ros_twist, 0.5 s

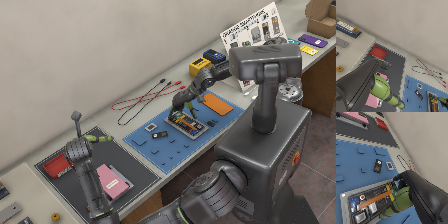R 488 -230 45, 1 1 -100, 85 52 1, 66, tips 15 -8 124, 15 102 125, 7 43 74, -10 40 66, -21 39 59. L 541 191 229, 3 -83 -56, -88 -29 38, 96, tips 15 12 123, 21 -106 124, 4 -106 125, -13 -107 122, -28 -104 102. Base. Camera -269 730 1148, 49 -57 -66, -80 -60 -8

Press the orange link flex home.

right_twist: {linear: {x: -0.031, y: 0.003, z: 0.000}, angular: {x: 0.00, y: 0.00, z: -0.80}}
right_gripper: {position: 0.066}
right_thumb: {thumb_x: 0.000, thumb_y: 0.000, thumb_z: 0.000}
right_index: {index_x: 0.000, index_y: 0.000, index_z: 0.000}
right_middle: {middle_x: 0.000, middle_y: 0.000, middle_z: 0.000}
right_ring: {ring_x: 0.000, ring_y: 0.000, ring_z: 0.000}
right_little: {little_x: 0.000, little_y: 0.000, little_z: 0.000}
left_twist: {linear: {x: 0.000, y: 0.000, z: 0.000}, angular: {x: 0.00, y: 0.00, z: 0.00}}
left_gripper: {position: 0.096}
left_thumb: {thumb_x: 0.000, thumb_y: 0.000, thumb_z: 0.000}
left_index: {index_x: 0.000, index_y: 0.000, index_z: 0.000}
left_middle: {middle_x: 0.000, middle_y: 0.000, middle_z: 0.000}
left_ring: {ring_x: 0.000, ring_y: 0.000, ring_z: 0.000}
left_little: {little_x: 0.000, little_y: 0.000, little_z: 0.000}
cmd_vel: {linear: {x: 0.000, y: 0.000}, angular: {z: 0.000}}
